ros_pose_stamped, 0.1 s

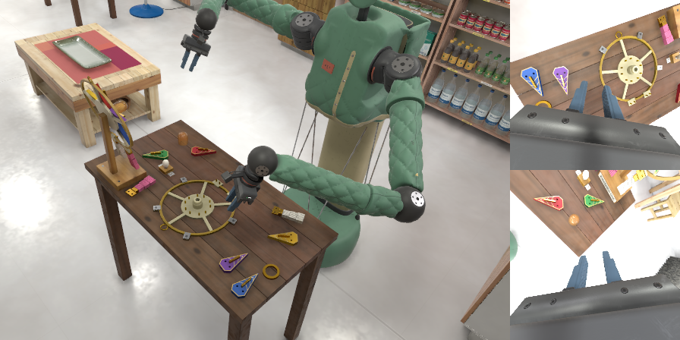R 571 -464 311, 48 -2 -88, 80 -40 45, 28. L 882 178 210, 26 -31 -91, -55 -83 12, 28. Base. Camera 1505 829 1159, -55 -50 -66, -72 69 8
right_pose: {position: {x: 0.5709, y: -0.4639, z: 0.3108}, orientation: {x: 0.811, y: 0.530, z: 0.200, w: 0.145}}
right_gripper: {position: 0.0279}
left_pose: {position: {x: 0.8824, y: 0.1777, z: 0.2103}, orientation: {x: 0.940, y: -0.270, z: 0.172, w: 0.115}}
left_gripper: {position: 0.0283}
base: {forward: 0.0000, left: 0.0000, turn_left: 0.000}

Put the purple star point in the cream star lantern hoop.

right_pose: {position: {x: 0.5870, y: -0.4451, z: 0.2803}, orientation: {x: 0.773, y: 0.596, z: 0.166, w: 0.139}}
left_pose: {position: {x: 0.8977, y: 0.2045, z: 0.1639}, orientation: {x: 0.962, y: -0.203, z: 0.166, w: 0.081}}
base: {forward: -0.0001, left: -0.0001, turn_left: 0.000}
